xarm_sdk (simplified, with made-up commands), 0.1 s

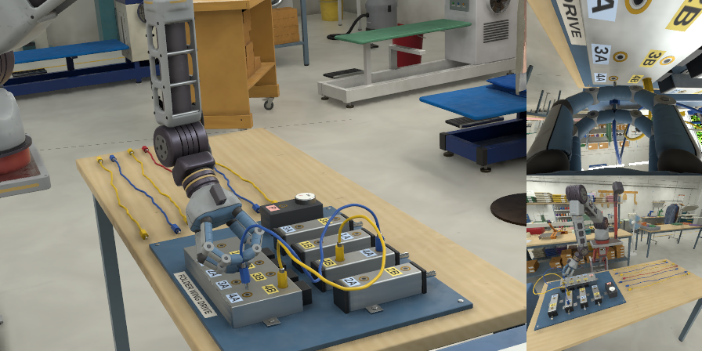R 534 -405 85, 14 -69 -71, 98 18 2, 0, tips 18 -4 131, 18 5 132, -18 7 130, -18 -8 131. Base. Camera 151 -1615 661, 32 89 -31, 93 -36 -7
arm.set_servo_cartesian([533.6, -404.8, 85.1, 178.3, 44.7, 99.1])
arm.set_gripper_position(0)
arm.move_thumb(18.4, -3.9, 130.9)
arm.move_index(18.4, 4.8, 131.6)
arm.move_middle(-18.4, 7.3, 130.3)
arm.move_ring(-18.4, -7.6, 130.6)
base.move(0.0, 0.0, 0.0)

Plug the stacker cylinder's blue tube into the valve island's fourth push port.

arm.set_servo_cartesian([533.5, -404.7, 85.2, 178.4, 44.5, 99.2])
arm.set_gripper_position(2)
arm.move_thumb(18.4, 20.1, 107.4)
arm.move_index(18.4, -31.0, 93.1)
arm.move_middle(-18.4, -27.0, 96.1)
arm.move_ring(-18.4, 27.0, 95.9)
base.move(0.0, 0.1, 0.0)
